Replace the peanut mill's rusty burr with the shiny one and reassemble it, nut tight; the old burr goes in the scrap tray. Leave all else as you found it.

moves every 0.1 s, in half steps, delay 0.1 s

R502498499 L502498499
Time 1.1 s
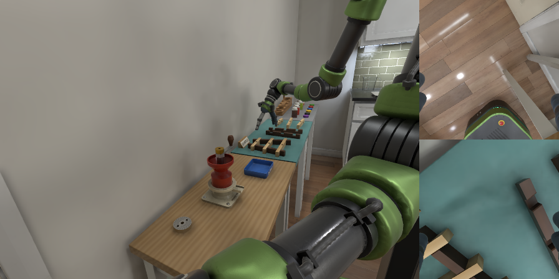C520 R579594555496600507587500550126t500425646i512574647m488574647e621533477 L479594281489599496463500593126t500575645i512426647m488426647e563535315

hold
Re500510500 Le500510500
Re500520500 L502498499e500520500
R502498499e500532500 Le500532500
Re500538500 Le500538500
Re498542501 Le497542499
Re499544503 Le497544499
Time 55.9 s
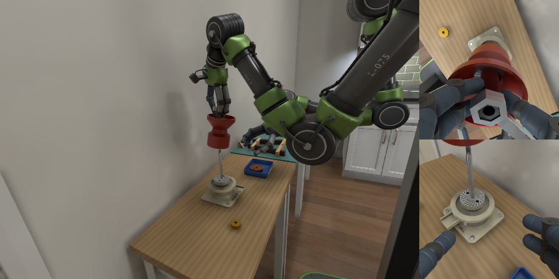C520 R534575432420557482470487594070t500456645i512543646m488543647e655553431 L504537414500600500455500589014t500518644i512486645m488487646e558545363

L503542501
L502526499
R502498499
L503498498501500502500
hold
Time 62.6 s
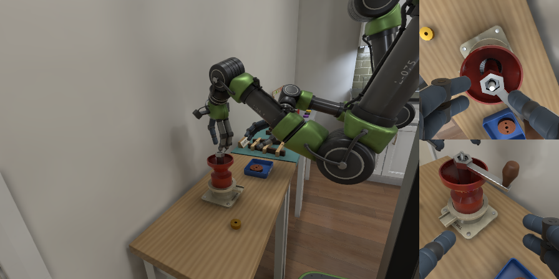C520 R537571435420557484472487595070t500456645i512543646m488543647e656552429 L503560413500600501456499590040t500529645i512472646m488472646e570552353

L518450404499502498500
L521502398499504498500
L520556403
L516590415498504501500
L514606428
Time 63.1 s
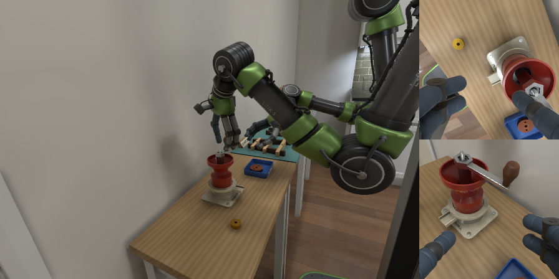C520 R537571435420557484472487595070t500456645i512543646m488543647e656552429 L507557394500600501457500590047t500533645i512468646m488468646e573553346

L512616439498504501500
L513618445
L511620449500502500500
L512618450500502500500
L510616452
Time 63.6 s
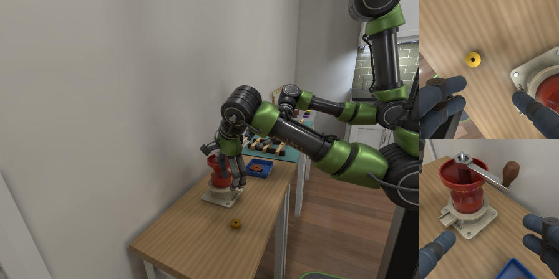C520 R537571435420557484472487595070t500456645i512543646m488543647e656552429 L509582381500600500459500591047t500533645i512468646m488468646e590556336

L511600460500502500500
L507578470
L504548483501502502500
hold
L502506496
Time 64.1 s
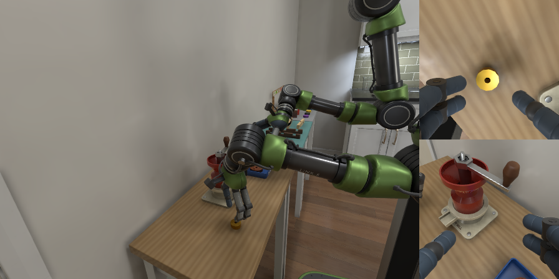C520 R537571435420557484472487595070t500456645i512543646m488543647e656552429 L510600374500600500460500592047t500533645i512468646m488468646e599556334

hold
hold
L503500501m500501500
L501514502t500498500i500501500m500502500
L501530502t500494500i500504500m500505500
L503540501t500498500i500501500m500502500
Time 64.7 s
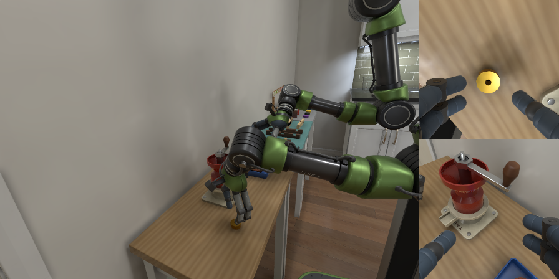C520 R537571435420557484472487595070t500456645i512543646m488543647e656552429 L510602374500600500460499592046t500532645i512468646m488469646e599556333

L503540501t500501500m500499500
L502534499
L502530499
L502520499
hold
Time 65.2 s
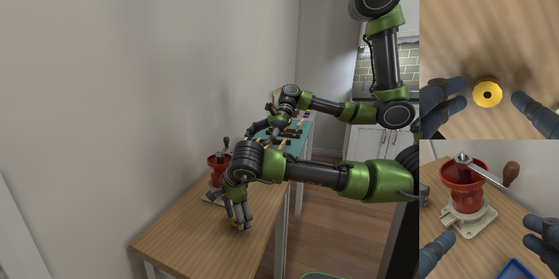C520 R537571435420557484472487595070t500456645i512543646m488543647e656552429 L510610374500600500460500592045t500532645i512470646m488469646e600556333

L502502499
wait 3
Lt500497500i500503500m500504500
Lt500496500i500504500m500505500
hold
Lt500496500i500504500m500505500
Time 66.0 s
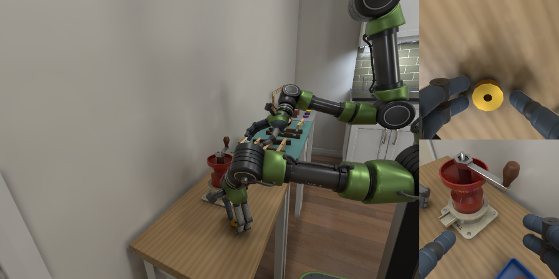C520 R537571435420557484472487595070t500456645i512543646m488543647e656552429 L510611374500600500460500592040t500529645i512472646m488473646e600556333

Lt500496500i500504500m500504500
Lm500504500
Lt500496500i500504500m500504500
Lt500497501i500504501m500504501
Lt500497501m500504501
Lt500496500i500504500m500505500
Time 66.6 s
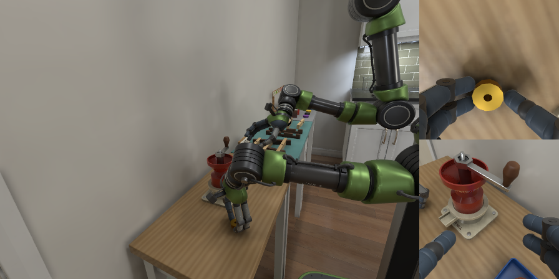C520 R537571435420557484472487595070t500456645i512543646m488543647e656552429 L510611374500600500460500592028t500523645i512478647m488479647e600556333

Lt500499500i500505500m500500499
Lt500498500i500501500m500503499
Lt500493498i500505499m500507498
Lt500487496i500508497m500511497
L502496499t500488496m500510497
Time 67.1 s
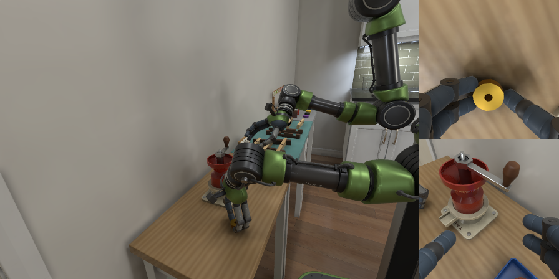C520 R537571435420557484472487595070t500456645i512543646m488543647e656552429 L510610374500600500460500592025t500522646i512480647m488481647e600556333

L502472499i500508497
L502444503
L498408515500498500500
L496386531499496498500t500489496i500509497m500510497
L492374545499494498500t500487496i500510497m500511497
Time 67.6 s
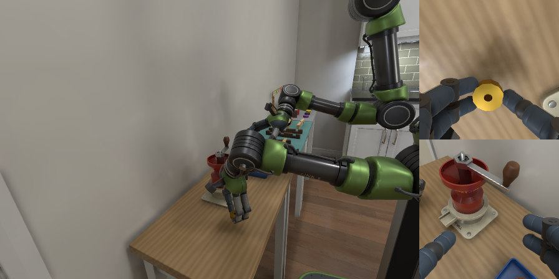C520 R537571435420557484472487595070t500456645i512543646m488543647e656552429 L510601375500600500460499592023t500521645i512480647m488481647e599556333

L492372552500492500500t500486495i500511496m500513496
L492372556500492500500t500485495i500512496
L492374559500490500500
L491378565500490500500
L490386575500490500500
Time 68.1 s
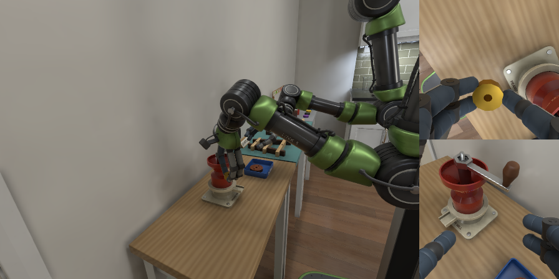C520 R537571435420557484472487595070t500456645i512543646m488543647e656552429 L508574387500600500455500589023t500521645i512481646m488481647e588556338

L486406591500492500500
L483432607500492500500
L483468609500492500500
L485498601500492500500
L490522572
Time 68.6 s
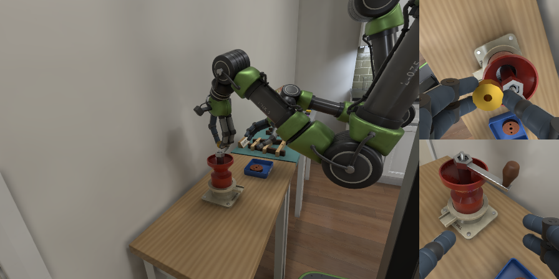C520 R537571435420557484472487595070t500456645i512543646m488543647e656552429 L504558407500600499449501586023t500521645i512481646m488481647e571552350

L495532541
L499526514
hold
L502502499
hold
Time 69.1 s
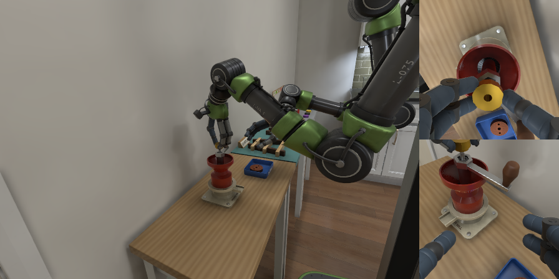C520 R537571435420557484472487595070t500456645i512543646m488543647e656552429 L503563415500600499447500585023t500521645i512481646m488481647e570551354

hold
L502500499
L502506499
L502510496
L502512496
L501510497
L502510499
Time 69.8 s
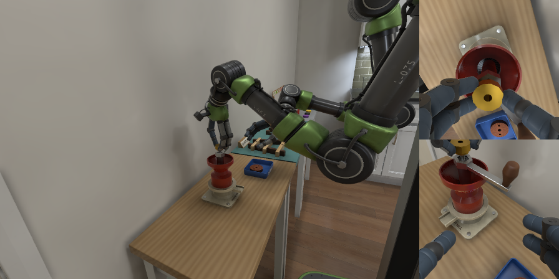C520 R537571435420557484472487595070t500456645i512543646m488543647e656552429 L503565415500600499448500585023t500521645i512481646m488481647e571552353

L502510499
hold
hold
hold
L502500499500544500500
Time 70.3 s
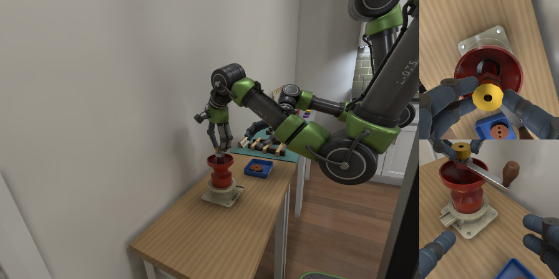C520 R537571435420557484472487595070t500456645i512543646m488543647e656552429 L503566415500600500447500585023t500521645i512481646m488481647e571552353

L502500499500590500500
L502500499502628499500
L502500499502630499500t500489496i500509497m500510497
L502500499502592499500t500496499i500503499m500503499
L502500499502548499500t500501500i500499500m500499500
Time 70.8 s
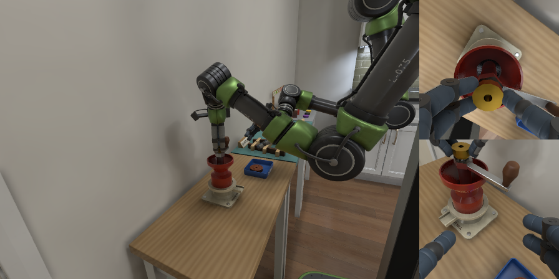C520 R537571435420557484472487595070t500456645i512543646m488543647e656552429 L503566415500600499513501599023t500521645i512481646m488481647e565550354

Lt500502500i500498500m500498500
L502500499500494500500t500503500i500497500m500497500
L502500499500454500500t500504500i500496500m500496500
L502500499500410500500t500512500i500488500m500486499
L502500499500378500500t500519500i500481500m500479499
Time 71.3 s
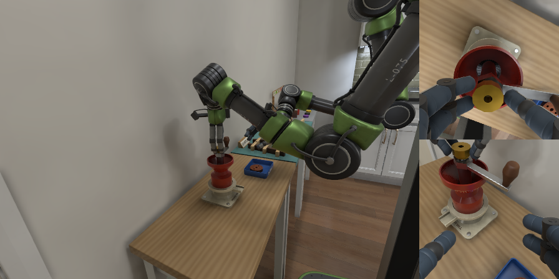C520 R537571435420557484472487595070t500456645i512543646m488543647e656552429 L503566415500600500512500599031t500525645i512476647m488477647e564549355

L503498498501374502500t500525500i500475500m500474500
L506498494501410502500t500527500i500473500m500473500
L510498489501452502500i500480500
L513498483
L516500473
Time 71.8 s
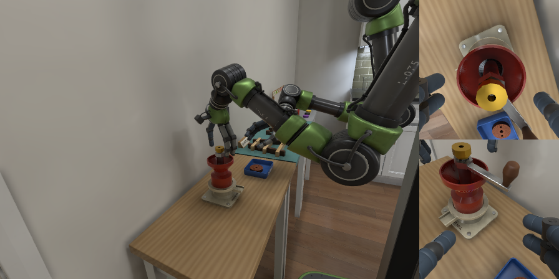C520 R537571435420557484472487595070t500456645i512543646m488543647e656552429 L504566414500600500447500585097t500558646i512444647m488444647e572552352

L519500467
L521500466
L518500475
hold
L504500495
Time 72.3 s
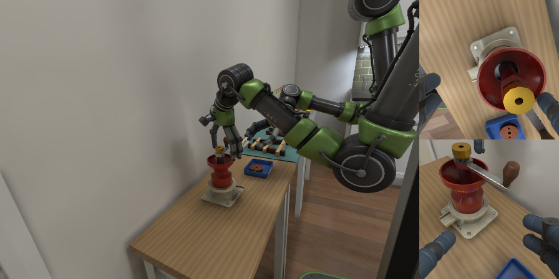C520 R537571435420557484472487595070t500456645i512543646m488543647e656552429 L507567408500600500447500585101t500560646i512442647m488442647e576554348

hold
hold
L520498497
L539498495
L547498485
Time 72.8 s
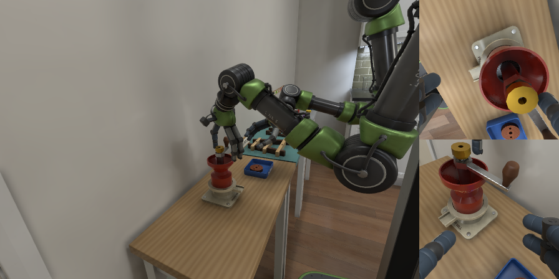C520 R537571435420557484472487595070t500456645i512543646m488543647e656552429 L508567408500600500447500585101t500560646i512442647m488442647e577554348

L544500475
L529500463
L516500457t500496501
L498498454t500494501
L482500455t500493501
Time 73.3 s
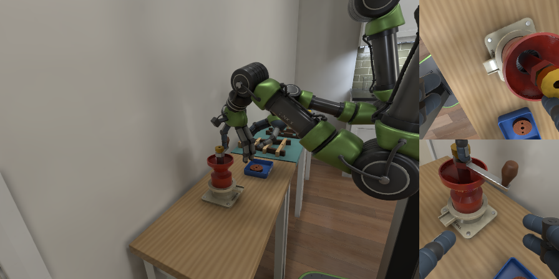C520 R537571435420557484472487595070t500456645i512543646m488543647e656552429 L516567403500600500449500586105t500564645i512442647m488442647e583555343

L463500464
L451502474
L450502495
L457500515t500505500
L471498532t500507500
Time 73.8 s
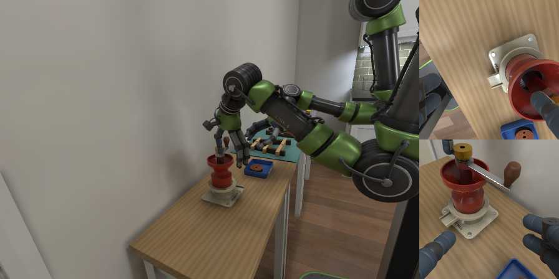C520 R537571434420557484472487595070t500456645i512543646m488543647e656552429 L509567397500600500448500585094t500553646i512442647m488442647e582555342

L486498542t500509499
L505498546t500511499
L521498546t500511498
L538498535t500507498
L544498518t500502499
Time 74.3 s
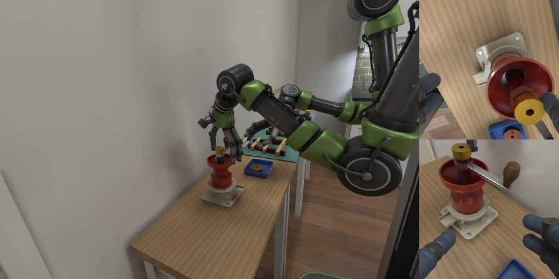C520 R537571435420558484472487595070t500456645i512543646m488543647e656552429 L507567405500600500446500584106t500564645i512442647m488442647e577554346

L544498499t500499500
L536500482t500497501
L526500470t500495501
L514500461t500494501
L499500456t500492502
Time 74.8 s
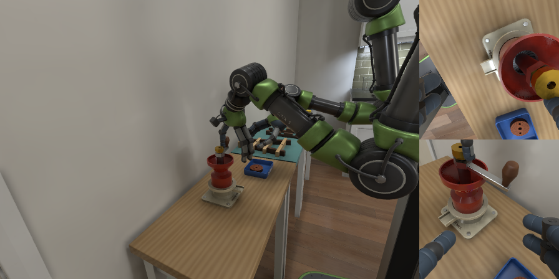C520 R537571435420557484472487595070t500456645i512543646m488543647e656552429 L515567404500600500448500585108t500567644i512442647m488442647e582555344

L483500454t500490502
L464500461t500491502
L450502472
L447502495t500501500
L456500516t500504499
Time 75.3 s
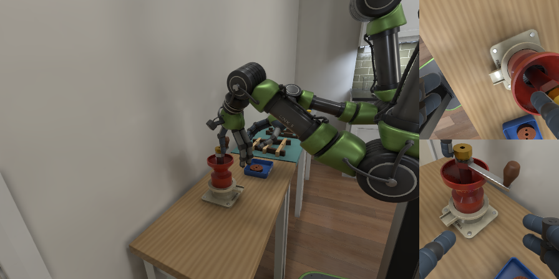C520 R537571434420557484472487595070t500456645i512543646m488543647e656552429 L511567397500600500448500586094t500553647i512442647m488442647e583555342

L472498531t500506499
L487498541t500508498
L507498545t500510498
L520498544t500511498
L538498535t500509498
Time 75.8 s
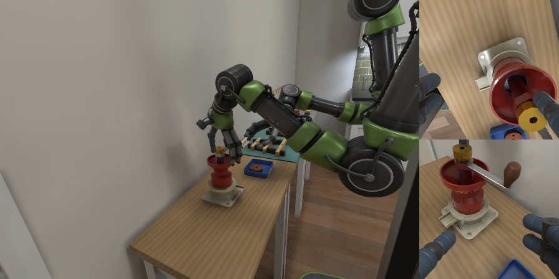C520 R537571434420558484472487595070t500456645i512543646m488543647e656552429 L505567403500600500446500584101t500560645i512442647m488442647e577554346

L545496519
L545498500t500500499
L539498483t500498501
L526500470t500497501
L515500460t500495502
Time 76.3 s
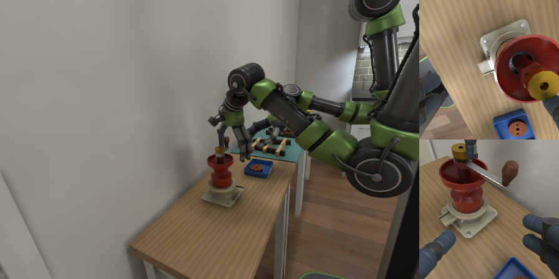C520 R537571435420557484472487595070t500456645i512543646m488543647e656552429 L514567405500600500447500585108t500566644i512442647m488442647e581555345

L500500458t500492502
L484500456t500490503
L464500461t500490502
L449502471t500494501
L444504493
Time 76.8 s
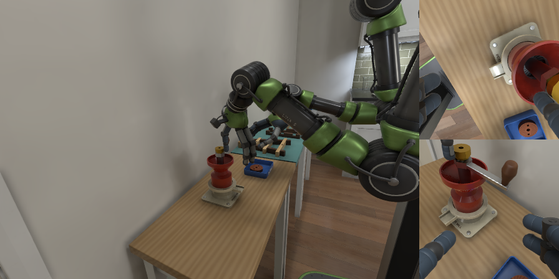C520 R538571435419557484472487595070t500456645i512543646m488543647e656552429 L514566398500600500450500586096t500555646i512442647m488442647e584555341

L453502515t500503500
R501500502500502500500 L471500532t500506500
L486498542t500509499
L507498545t500510499
L522498543t500511498
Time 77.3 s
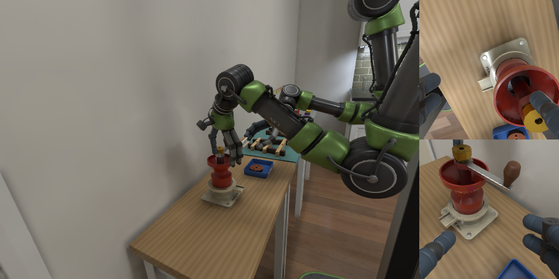C520 R537571434420558485472487595070t500456645i512543646m488543647e656552429 L505567401500600500446500584095t500554647i512442647m488442647e578554345

L538498535t500508498
L545498519
L545498500
L539498483t500498500
L526500470t500497501
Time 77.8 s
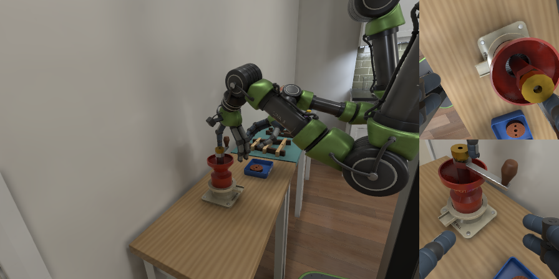C520 R538571435419557485473487595070t500456645i512543646m488543647e657552429 L514567406500600500447500585107t500565644i512442647m488442647e581555345

R499500498 L514500461t500495501
L497500457t500493502
L484500456t500491502
L464500461t500491502
L449502471t500493501
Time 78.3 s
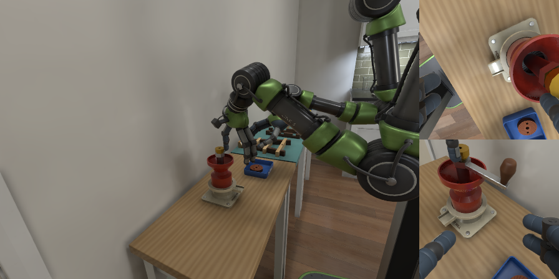C520 R538571436419557485473487595070t500456645i512543646m488543647e656552429 L516567400501600501451500587102t500561645i512442647m488442647e584556342

L442504489
L452502513t500503499
L468500532t500506499
L486496542t500508499
L507496545t500510499
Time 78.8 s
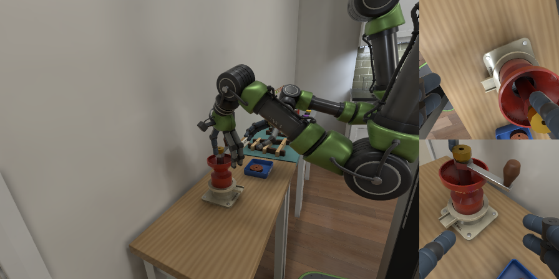C520 R536571434420558485472487595070t500456645i512543646m488543647e656552429 L505568400500600500447500585094t500552646i512442647m488442647e578554345

L519496542t500511498
L524498532t500508498
L518498517
hold
Lt500499501
